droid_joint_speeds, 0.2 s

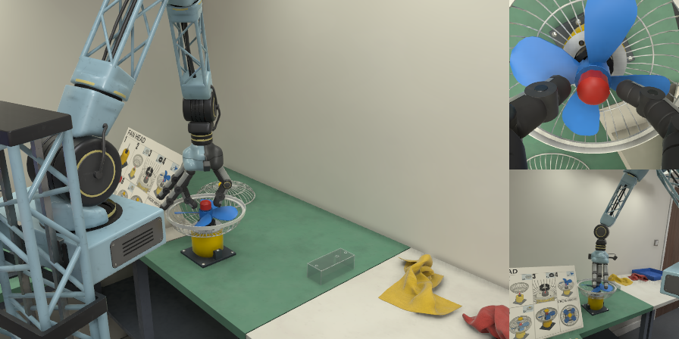R joints 4 29 16 130 -20 23 -105, 540 81 176, 0 0 -100, -68 73 0, 44, tips 0 -35 176, 30 117 164, 0 32 178, -30 125 157. Torso joints 606. Base. Camera -569 -858 807, 77 53 -35, 56 -83 -2

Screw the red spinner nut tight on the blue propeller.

[0.38, 0.06, 0.48, 0.01, -0.63, 0.10, -1.34, 0.71, 0.000, 0.000, 0.000, 0.000, 0.000, 0.000, 0.000, 0.000, 0.000, 0.000, 0.000, 0.000, 0.000, 0.000, 0.000, 0.00]
